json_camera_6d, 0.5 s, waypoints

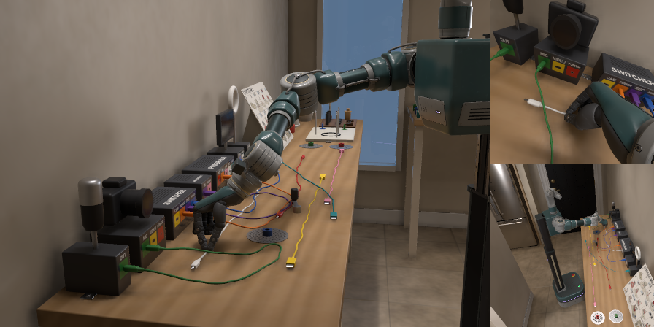R -84 180 1167, -9 99 -11, -95 -5 31, 0, tips 16 39 125, 17 51 125, 7 44 74, -10 40 66, -21 39 60. Base. Camera 454, -2 -97 -23
{"arm": {"position": [-0.084, 0.180, 1.167], "rotation": [-0.297, -0.132, -0.946, -0.951, -0.051, 0.305], "gripper": 0.000, "thumb": [0.016, 0.039, 0.125], "index": [0.017, 0.051, 0.125], "middle": [0.007, 0.044, 0.074], "ring": [-0.010, 0.040, 0.066], "little": [-0.021, 0.039, 0.060]}, "base": [0.000, 0.000, 0.000]}

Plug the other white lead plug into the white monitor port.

{"arm": {"position": [-0.069, 0.169, 1.219], "rotation": [-0.297, -0.130, -0.946, -0.951, -0.054, 0.306], "gripper": 0.000, "thumb": [0.015, 0.048, 0.123], "index": [0.017, 0.048, 0.124], "middle": [0.007, 0.044, 0.074], "ring": [-0.010, 0.040, 0.066], "little": [-0.021, 0.039, 0.060]}, "base": [0.000, 0.000, 0.000]}
